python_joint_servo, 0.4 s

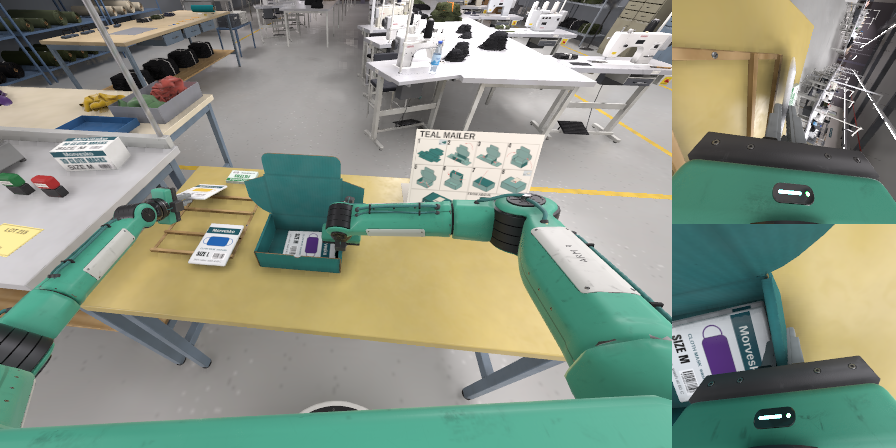R joints 75 20 -100 91 52 -73 88, 638 -42 18, 37 -5 -93, -14 -99 0, 9. L joints 40 48 -37 66 68 -24 79, 817 500 82, 88 -14 -45, 44 -5 89, 8. Torso joints 634. Base. Camera 136 -1 646, 69 -3 -72, -4 -100 0
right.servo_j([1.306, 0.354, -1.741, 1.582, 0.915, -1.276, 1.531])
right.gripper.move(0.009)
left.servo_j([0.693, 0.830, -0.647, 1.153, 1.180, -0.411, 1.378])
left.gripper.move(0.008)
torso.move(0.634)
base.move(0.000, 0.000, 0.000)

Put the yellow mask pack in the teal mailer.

right.servo_j([1.304, 0.355, -1.746, 1.588, 0.893, -1.273, 1.545])
right.gripper.move(0.007)
left.servo_j([0.706, 0.855, -0.623, 1.210, 1.136, -0.456, 1.442])
left.gripper.move(0.000)
